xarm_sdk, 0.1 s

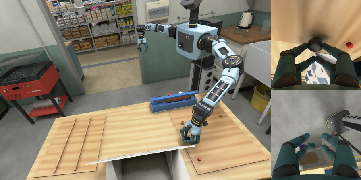R 363 -339 237, 0 0 -100, -87 50 0, 30, tips 19 -23 131, 19 23 131, -19 24 131, -19 -24 131. L 517 595 44, 34 0 -94, 0 100 0, 32, tips 18 22 130, 19 -26 132, -19 -5 125, -19 5 124. Base. Camera 851 947 770, -20 -78 -60, -93 35 -14
right.set_servo_cartesian([362.8, -338.6, 237.3, -180.0, -0.2, -120.1])
right.set_gripper_position(229)
right.move_thumb(18.6, -22.8, 130.6)
right.move_index(18.6, 23.4, 131.3)
right.move_middle(-18.6, 23.7, 131.3)
right.move_ring(-18.6, -23.9, 131.1)
left.set_servo_cartesian([517.1, 594.8, 43.6, -179.9, 20.0, -179.8])
left.set_gripper_position(243)
left.move_thumb(18.5, 21.7, 130.3)
left.move_index(18.6, -26.4, 131.6)
left.move_middle(-18.6, -4.9, 124.7)
left.move_ring(-18.6, 4.9, 124.4)
base.move(0.0, 0.0, 0.0)

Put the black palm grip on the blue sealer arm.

right.set_servo_cartesian([362.8, -338.9, 237.3, -180.0, -0.2, -120.1])
right.set_gripper_position(227)
right.move_index(18.6, 23.9, 131.6)
right.move_middle(-18.6, 23.5, 131.3)
left.set_servo_cartesian([517.3, 594.8, 64.6, -179.9, 20.0, -179.8])
left.set_gripper_position(129)
left.move_thumb(18.5, -10.5, 114.8)
left.move_index(18.6, 22.7, 101.6)
left.move_middle(-18.6, 19.4, 108.0)
left.move_ring(-18.6, -18.6, 107.9)
